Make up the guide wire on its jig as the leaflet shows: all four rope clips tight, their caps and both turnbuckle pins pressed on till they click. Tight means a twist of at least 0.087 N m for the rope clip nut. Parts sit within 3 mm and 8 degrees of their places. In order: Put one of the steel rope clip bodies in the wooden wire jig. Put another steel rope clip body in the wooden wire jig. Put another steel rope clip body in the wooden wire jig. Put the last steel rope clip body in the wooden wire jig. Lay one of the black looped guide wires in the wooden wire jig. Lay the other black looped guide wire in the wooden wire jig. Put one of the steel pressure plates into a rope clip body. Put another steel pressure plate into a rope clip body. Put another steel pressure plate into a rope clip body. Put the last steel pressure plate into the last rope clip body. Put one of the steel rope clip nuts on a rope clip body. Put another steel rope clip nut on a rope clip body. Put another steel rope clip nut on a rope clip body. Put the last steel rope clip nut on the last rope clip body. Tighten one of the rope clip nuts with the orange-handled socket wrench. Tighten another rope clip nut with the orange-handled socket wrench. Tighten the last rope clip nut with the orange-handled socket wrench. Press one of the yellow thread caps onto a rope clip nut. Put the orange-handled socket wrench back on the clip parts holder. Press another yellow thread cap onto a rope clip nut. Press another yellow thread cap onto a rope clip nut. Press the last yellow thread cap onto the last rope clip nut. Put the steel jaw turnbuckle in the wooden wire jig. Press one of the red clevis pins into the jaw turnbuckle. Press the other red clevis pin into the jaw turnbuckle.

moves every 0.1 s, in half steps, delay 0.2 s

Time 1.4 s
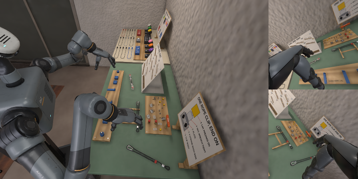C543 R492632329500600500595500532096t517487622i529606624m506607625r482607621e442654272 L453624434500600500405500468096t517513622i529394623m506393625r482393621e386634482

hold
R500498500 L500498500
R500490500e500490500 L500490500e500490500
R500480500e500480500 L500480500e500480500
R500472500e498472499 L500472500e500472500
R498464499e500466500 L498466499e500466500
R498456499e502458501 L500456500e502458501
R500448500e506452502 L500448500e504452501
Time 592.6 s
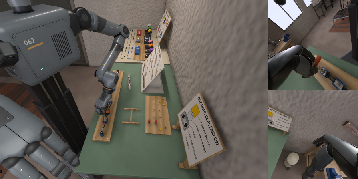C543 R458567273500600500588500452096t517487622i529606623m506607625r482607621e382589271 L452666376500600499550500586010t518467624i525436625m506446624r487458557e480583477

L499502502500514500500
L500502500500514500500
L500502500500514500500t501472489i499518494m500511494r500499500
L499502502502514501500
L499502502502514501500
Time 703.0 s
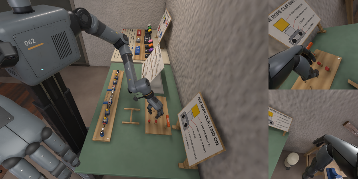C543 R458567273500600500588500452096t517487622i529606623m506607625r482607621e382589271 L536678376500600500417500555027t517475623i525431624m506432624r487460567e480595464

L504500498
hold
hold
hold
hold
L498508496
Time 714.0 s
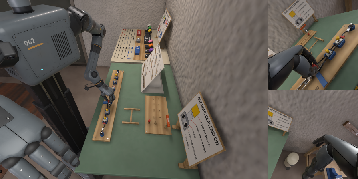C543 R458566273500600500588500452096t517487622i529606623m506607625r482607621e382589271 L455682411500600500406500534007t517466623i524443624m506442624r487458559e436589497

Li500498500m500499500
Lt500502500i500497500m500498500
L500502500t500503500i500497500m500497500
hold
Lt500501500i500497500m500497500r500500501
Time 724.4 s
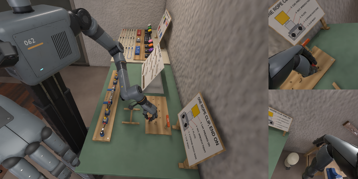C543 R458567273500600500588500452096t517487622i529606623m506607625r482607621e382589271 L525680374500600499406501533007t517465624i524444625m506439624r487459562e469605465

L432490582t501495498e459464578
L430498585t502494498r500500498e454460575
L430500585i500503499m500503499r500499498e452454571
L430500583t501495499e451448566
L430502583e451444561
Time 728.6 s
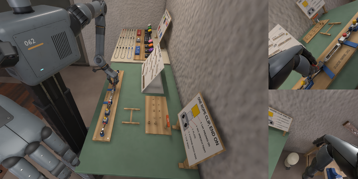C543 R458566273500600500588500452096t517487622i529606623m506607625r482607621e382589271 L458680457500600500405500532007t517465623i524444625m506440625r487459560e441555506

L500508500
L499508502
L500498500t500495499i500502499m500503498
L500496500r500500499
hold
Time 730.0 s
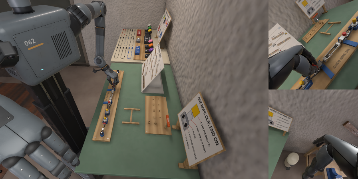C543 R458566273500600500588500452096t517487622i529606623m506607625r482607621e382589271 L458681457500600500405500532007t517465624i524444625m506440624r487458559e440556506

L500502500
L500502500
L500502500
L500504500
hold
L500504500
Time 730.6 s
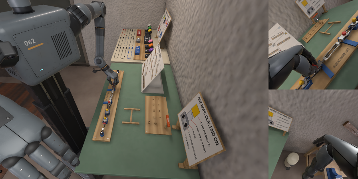C543 R458566273500600500588500452096t517487622i529606623m506607625r482607621e382589271 L458682457500600500405500532006t517465624i524444625m506440624r487458559e439556506

L500504500
hold
hold
hold
Lt500498500i500501500m500501500
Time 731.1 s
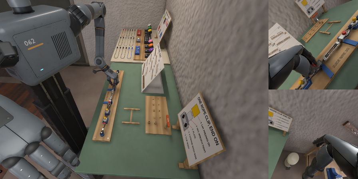C543 R458566273500600500588500452096t517487622i529606623m506607625r482607621e382589271 L458683457500600500405500532006t517465624i524444625m506440624r487458559e439557506

Lt500501500i500499500m500499500
L502500501t500501500
L502492501t500502500i500498500m500498500
L502482501t500503500i500497500m500497500
L502478501t500504500i500495500m500496500
L502480501i501494500m500498500r500501502
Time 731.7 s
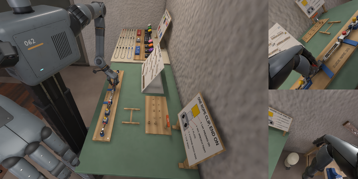C543 R458566273500600500588500452096t517487622i529606623m506607625r482607621e382589271 L458681457500600500405500532010t517467624i524442625m506438625r487458559e440555506

Lr500501504
Lm500501500r500501505
L500500500r500501505
hold
Lt500496500i500504500m500503500r500500503
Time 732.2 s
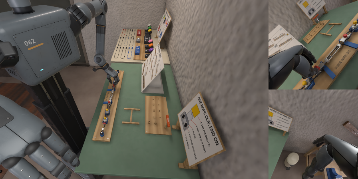C543 R458566273500600500588500452096t517487622i529606623m506607625r482607621e382589271 L458678457500600500405500532018t517470624i525436625m506436625r487459563e442552506

Lt500494500i499506500m500505500
L500498500t500494500i499506500m500505500r500500501
Lt500494500i499506500m500505500
Lt500494500i499506500m500505500
Lt500494500i499506500m500505500
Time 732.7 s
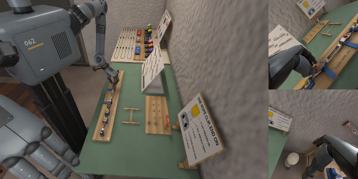C543 R458566273500600500588500452096t517487622i529606623m506607625r482607621e382589271 L458678457500600500405500532007t517465624i525442625m506441625r487460567e442552506

Lt500495499i500505499m500505500
Lt500496499i500504499m500502500
Lt501491497i500505498m500503498r500500498
L498502499t501495499i500503499m500501499r500500497
L498506499r500500497
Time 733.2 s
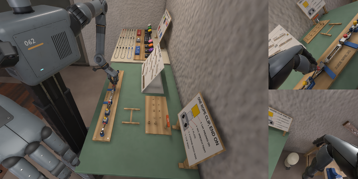C543 R458566273500600500588500452096t517487622i529606623m506607625r482607621e382589271 L458678458500600500405500532000t517459624i524447625m506447625r487460567e442552506

L500508500t501496499r500500497
L500510500t501496499
L500510500
L500512500t501492497i500505498m500502499
L501514503t502487495i499508497m500504498r500499498
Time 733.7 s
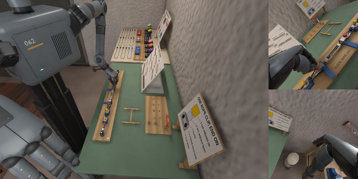C543 R458566273500600500588500452096t517487622i529606623m506607625r482607621e382589271 L458679457500600500405500532000t517458624i524447625m506448624r487460563e441554506

L501514503t502484494i499510497m500506498
L501514503r500500497
L501514503t502485494i499510496r500500497
Li499510496
L502500501r500499498
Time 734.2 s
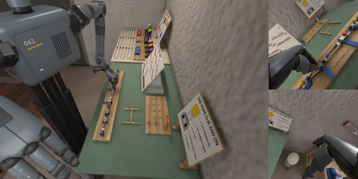C543 R458567273500600500588500452096t517487622i529606623m506607625r482607621e382589271 L458682457500600499405500532000t516457623i524448625m506450623r487459560e439556506

hold
Lt502490496i500506497m500502499r500499499
Lt503485494i499510496m500504498
hold
hold
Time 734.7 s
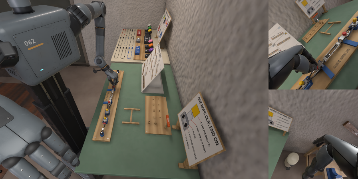C543 R458566273500600500588500452096t517487622i529606623m506607625r482607621e382589271 L458682457500600500405500532000t516457623i524448625m506450623r487458557e440556506

Lt503480492i499512496m500506497
Lt505470485i499518492m500511493e521502495
Lt506467483i498519491m500512493e540500491
Lm500512493e545504487
Lt506468483e539502488
Le537500489
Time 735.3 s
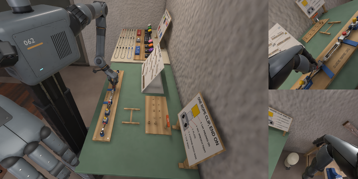C543 R458566273500600500588500452096t517487622i529606623m506607625r482607621e382589271 L458682457500600500405500532000t516456623i524449625m506451622r487458557e444556505

Le534500489
Lr500499499e529504489
Le529502489
Le531504487
L503502499e531504487
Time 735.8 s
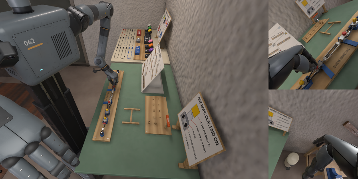C543 R458566273500600500588500452096t517487622i529606623m506607625r482607621e382589271 L458682457500600500405500532000t516455623i524449625m506451623r486457557e453556502

Le528504487
Le525504488
Le526506486
Le530506484
Le527506485
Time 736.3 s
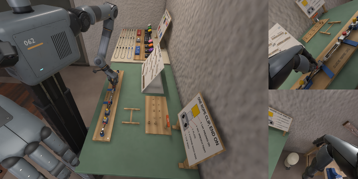C543 R458566273500600500588500452096t517487622i529606623m506607625r482607621e382589271 L458682457500600500405500532000t516455623i524449625m506451623r486457556e462557498

L504498498t506470483m500511493e523502487
L503482499t503484492i500506497m500500498r500501502
L504462501t501513501i502482502m500484502r500501505
L509442511500502500500t500530502i503468500m500466502r500503508
L520432521t500536502i503470500r500501506
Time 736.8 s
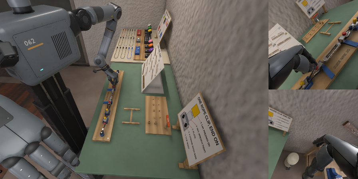C543 R459566273500600500588500452096t517487622i529606623m506607625r482607621e382589271 L458679458500600500405500532000t516455622i524447625m506449623r486457557e466554496

L537442535500504500500t500528500i502482498m500479500r500501505
L550458544i501492499m500491500r500500503
L552470545500504500500
L545478540
L534484532503502499500e479472498
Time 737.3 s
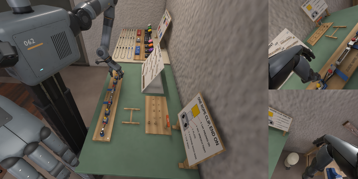C543 R458566273500600500588500452096t517487622i529606623m506607625r482607621e382589271 L466665464500600500406500534058t517490624i527416625m506415625r487459565e461536496

L520490521e469480506
L510494507e464492510
L502500497500498500500e472498510
hold
hold
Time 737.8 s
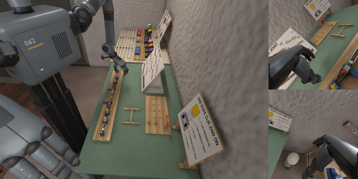C543 R458566273500600500588500452096t517487622i529606623m506607625r482607621e382589271 L474662471500600501407500536062t516492623i527414625m506414625r487459566e454529496

hold
hold
hold
hold
hold
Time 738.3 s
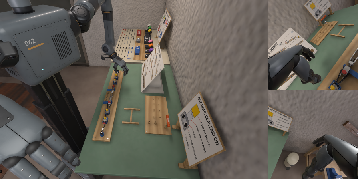C543 R459566273500600500588500452096t517487622i529606623m506607625r482607621e382589271 L474662471500600501406500535062t516492623i527414625m506414625r487459566e453529497

hold
hold
hold
hold
hold
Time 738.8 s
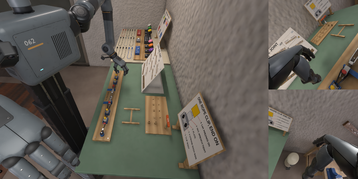C543 R458566273500600500588500452096t517487622i529606623m506607625r482607621e382589271 L474662471500600501406500535062t516492623i527414625m506414625r487459566e453529497

hold
hold
hold
hold
hold
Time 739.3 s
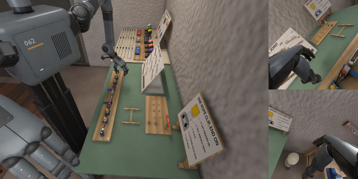C543 R458566273500600500588500452096t517487622i529606623m506607625r482607621e382589271 L474662471500600501406500535062t516492623i527414625m506414625r487459566e453529497

done
